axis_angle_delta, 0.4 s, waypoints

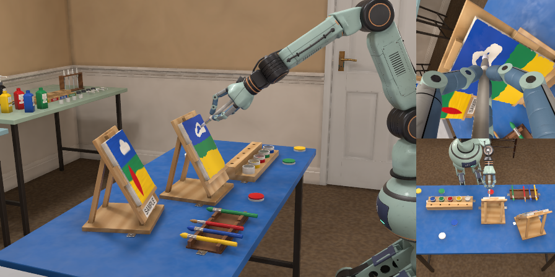R 599 42 272, 75 -19 -64, -62 16 -77, 6, tips 0 -13 145, 9 4 144, -10 4 145. Base. Camera 427 1634 608, 12 -96 -25, -99 -12 -1

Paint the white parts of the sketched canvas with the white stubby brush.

position: 0.6 3.1 -0.6; gripper: 0.0; thumb: 0.0 1.5 -0.9; index: -1.3 -1.1 -1.0; middle: 1.3 -1.0 -1.0
base: 0.0 0.0 0.0
